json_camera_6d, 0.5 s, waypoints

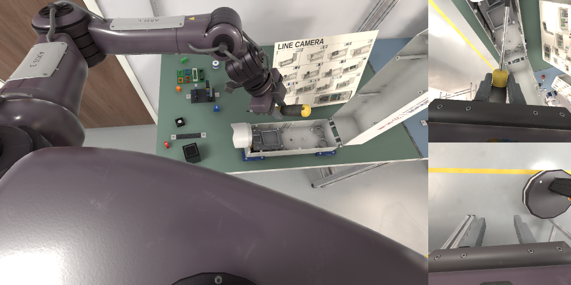R 527 401 427, 0 41 91, -98 16 -7, 50. L 194 -95 545, 62 37 69, 34 -92 19, 27. Base. Head 20 66. Camera 1600, -1 -41 -91
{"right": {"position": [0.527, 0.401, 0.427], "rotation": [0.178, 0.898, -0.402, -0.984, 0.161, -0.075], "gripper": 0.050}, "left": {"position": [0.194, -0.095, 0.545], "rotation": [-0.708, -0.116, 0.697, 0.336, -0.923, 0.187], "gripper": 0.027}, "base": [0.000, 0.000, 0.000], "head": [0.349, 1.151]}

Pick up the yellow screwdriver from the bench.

{"right": {"position": [0.522, 0.401, 0.424], "rotation": [0.169, 0.900, -0.402, -0.986, 0.155, -0.067], "gripper": 0.050}, "left": {"position": [0.188, -0.094, 0.543], "rotation": [-0.706, -0.115, 0.699, 0.334, -0.924, 0.186], "gripper": 0.018}, "base": [0.000, 0.000, 0.000], "head": [0.348, 1.151]}
